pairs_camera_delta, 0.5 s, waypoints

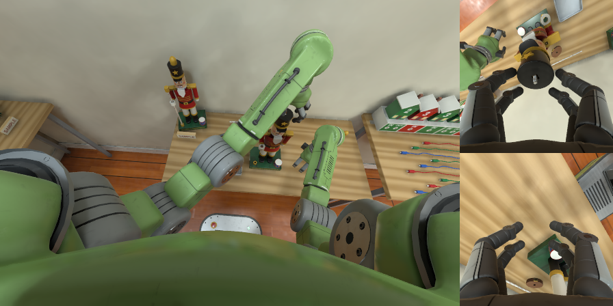R 354 49 840, 0 43 90, -71 64 -30, 43, tips 18 -29 147, 18 30 147, -18 29 147, -18 -29 147. L 201 -151 607, 12 24 96, -84 -49 23, 62, tips 18 38 147, 18 -40 147, -18 -31 146, -18 30 146. Base. Camera 891, 0 -43 -90

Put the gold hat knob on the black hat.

R: position x=+0 y=+0 z=+0 index index_x=+0 index_y=-1 index_z=+0 middle middle_x=+0 middle_y=+0 middle_z=+0 ring ring_x=+0 ring_y=+0 ring_z=+0 | L: position x=-33 y=-16 z=-56 rotation rx=-0.5 ry=+6.4 rz=-6.9 grip=-25 thumb thumb_x=+0 thumb_y=-9 thumb_z=-2 index index_x=+0 index_y=+10 index_z=-2 middle middle_x=+0 middle_y=+7 middle_z=-1 ring ring_x=+0 ring_y=-7 ring_z=-1 | base forward=+0 left=+0 turn_left=+0.0
